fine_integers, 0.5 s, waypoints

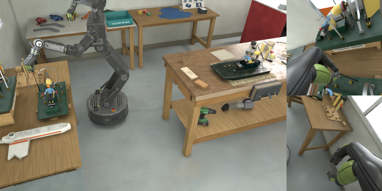R 302 -361 295, 0 0 -100, 58 82 0, 24, tips 15 28 124, 24 66 125, 6 66 125, -10 40 66, -22 39 60. L 485 670 282, 0 -1 -100, -75 -66 1, 0, tips 15 -39 125, 16 -53 126, 6 -44 67, -10 -41 60, -22 -41 54. Base. Camera -189 2244 1231, -9 -78 -62, -99 11 1
30246,-36145,29491,-9523,-29936,-78,2363,1488,2761,12430,2380,6610,12525,649,6638,12533,-971,4041,6631,-2178,3949,5955,48460,66996,28159,28550,-12826,31,0,1517,-3889,12472,1637,-5319,12610,644,-4370,6720,-995,-4146,5967,-2187,-4066,5449,0,0,0

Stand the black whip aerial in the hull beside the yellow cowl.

30221,-36107,29515,-9568,-29914,-84,2384,1499,2739,12433,2378,6614,12523,647,6642,12530,-970,4040,6640,-2165,3950,5962,46184,71180,27094,28633,-12826,-30,0,1675,-4596,12268,1737,-4662,12414,642,-4367,6690,-1017,-4013,6108,-2155,-4066,5448,-12,-4,0
